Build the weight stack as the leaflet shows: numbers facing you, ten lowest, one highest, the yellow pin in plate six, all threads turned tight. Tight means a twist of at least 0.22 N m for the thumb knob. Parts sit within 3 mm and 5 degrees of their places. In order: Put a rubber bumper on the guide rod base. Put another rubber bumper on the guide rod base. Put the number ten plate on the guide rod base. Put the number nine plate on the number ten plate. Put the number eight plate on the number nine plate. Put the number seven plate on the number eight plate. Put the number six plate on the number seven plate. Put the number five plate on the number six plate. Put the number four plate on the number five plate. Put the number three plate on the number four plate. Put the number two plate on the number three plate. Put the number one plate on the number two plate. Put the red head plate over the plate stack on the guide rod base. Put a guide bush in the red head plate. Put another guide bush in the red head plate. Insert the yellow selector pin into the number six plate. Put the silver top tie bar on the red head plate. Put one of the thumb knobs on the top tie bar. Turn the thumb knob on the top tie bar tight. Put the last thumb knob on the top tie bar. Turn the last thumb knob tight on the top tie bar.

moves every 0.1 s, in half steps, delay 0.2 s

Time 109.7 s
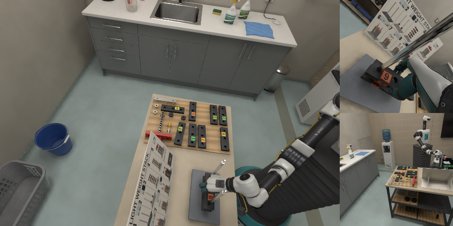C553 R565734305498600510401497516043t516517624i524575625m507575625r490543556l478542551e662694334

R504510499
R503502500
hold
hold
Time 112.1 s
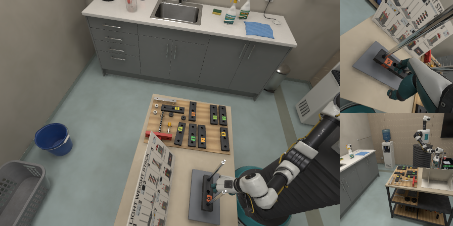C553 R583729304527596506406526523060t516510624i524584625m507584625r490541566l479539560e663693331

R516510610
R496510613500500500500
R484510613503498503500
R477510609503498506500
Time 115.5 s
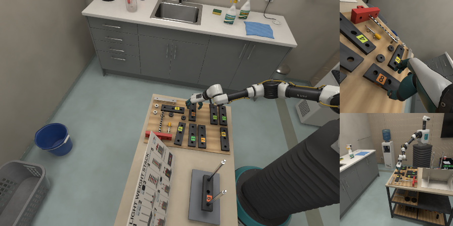C553 R559746448501600509401500512060t516510624i524584625m507584625r490541566l479539560e660676432

hold
hold
R504510499
R504524499
R503532500
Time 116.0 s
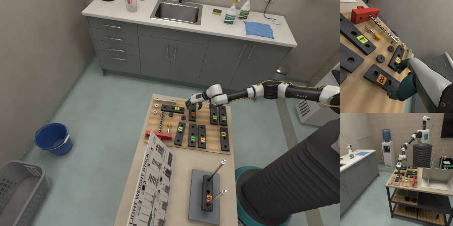C553 R559746447501600509401500512060t516510624i524584625m507584625r490541566l479539560e660676431

R501528501
R503526500
R503520500
R504512499
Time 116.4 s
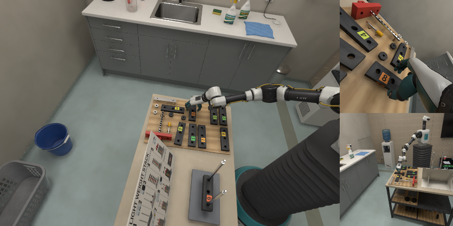C553 R559753448501600509401500512060t516510624i524584625m507584625r490541566l479539560e659681427

hold
hold
Rt499505500i500495500m500495500
hold
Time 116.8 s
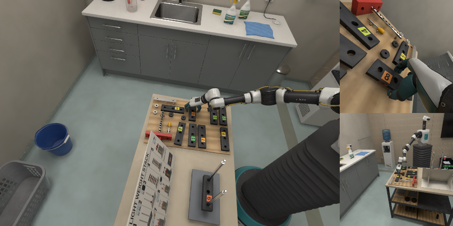C553 R559756448501600509401500512060t516510624i524584625m507584625r490541566l479539560e658682424

Rt500505500i500495500m500495500
Rt500504500i500495500m500495500
Rt500504500i500495500m500495500
Rt500499500i500495500m500495500
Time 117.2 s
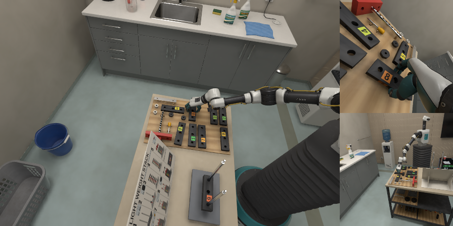C553 R559756448501600509401500512050t515514624i524579625m507579625r490541566l479539560e658682424

Rt501506499i499497499m500497499l500500499
Rt501519497i499492499m499493498r500500498l500500498
Rt502531493i498487497m499488496r500500497l501500497
Rt503532492i499485497m499486496
Rt503532491i498483496m500484495r500500497l501501497
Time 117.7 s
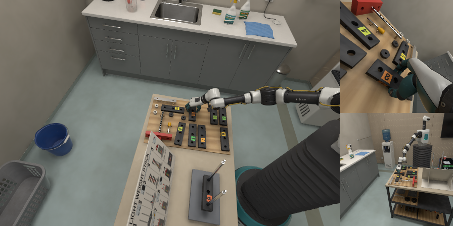C553 R559756448501600509401500512045t515516624i524576625m506576625r490541565l479539558e658683424

Rr500500497
Ri498483497l500500498
Rr500500497l500500498
hold
Rr500501497l500501498
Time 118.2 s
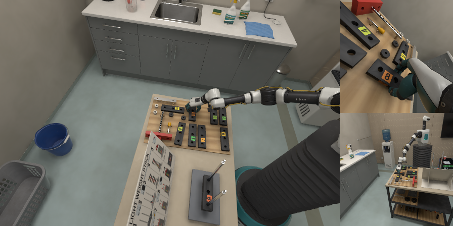C553 R559756448501600509401500512044t515517624i523576625m507576625r490540561l479540555e658683424

hold
hold
R504492499t502532491r500501499l500501498
hold
hold
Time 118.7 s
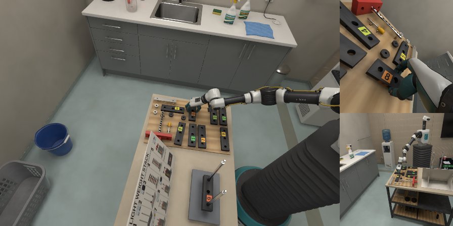C553 R559756448501600509401500512044t515517624i523576625m507576625r490541557l479541552e658683424

R503478497r499501499
R503464497
R500444497
R498432493
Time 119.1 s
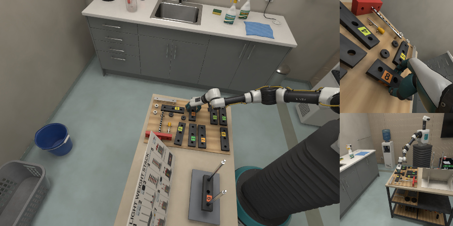C553 R559755448501600509401500513044t515517624i524576626m507576625r490542556l478542551e658682425

R491422475501500499500
R481424454503500497500
R475422428504502496500
R476424413503502494500
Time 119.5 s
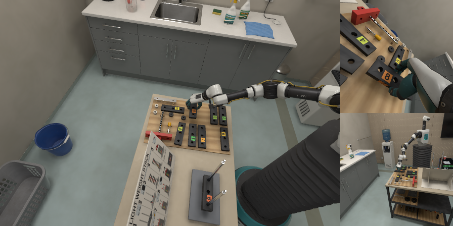C553 R557744445502600509401501513044t515517624i524576626m507576625r490543556l478542551e660676432

R480422403503500494500
R486422403503500497500
R490422401501502499500
R493422401
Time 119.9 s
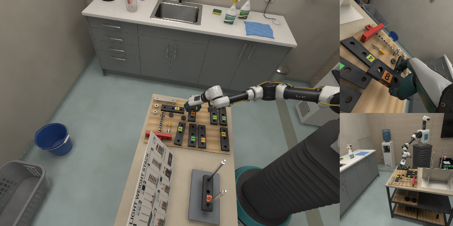C553 R552730428506599512401504513044t515517624i524576626m507576625r490543556l478542551e656676428

R496424398
R499424398
R503422400
R504422401
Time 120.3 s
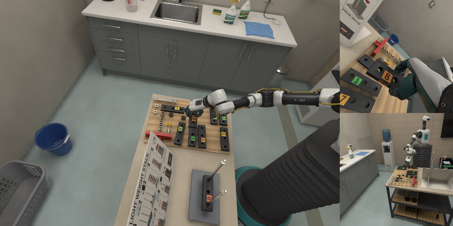C553 R550717408506599512401504515044t515517624i524576626m507576625r490543556l478542551e651681418

R506422400499502501500
R509424399
R510424401500500503500
R510422401499500501500
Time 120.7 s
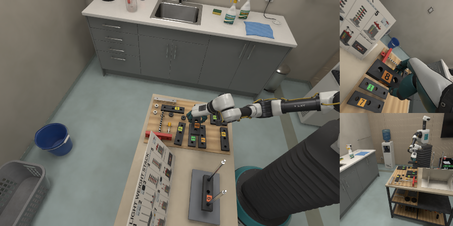C553 R551703388505599512401504515044t515517624i524576626m507576625r490543556l478542551e644686402

R513422401497500503500
R514422402
R516424401497500503500
R516422401
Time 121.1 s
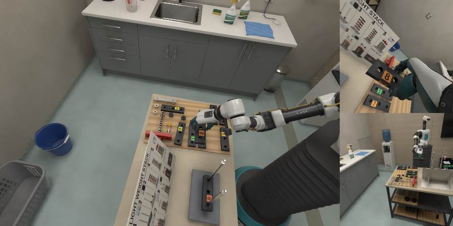C553 R552689368504599511401502516044t515517624i524576626m507576625r490543556l478542551e638686380

R519428401499500501500
R520428399497500503500
R521430398
R524432398499500504500
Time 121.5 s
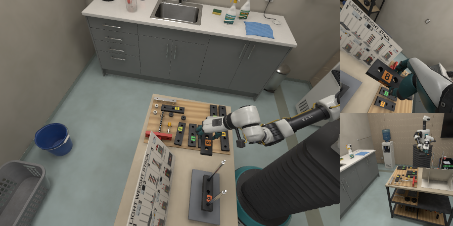C553 R555676347503600509401501516044t515517624i524576626m507576625r490543556l478542551e635681358

R527442395
R531452396500500503500
R530466403500500503500
R529480413
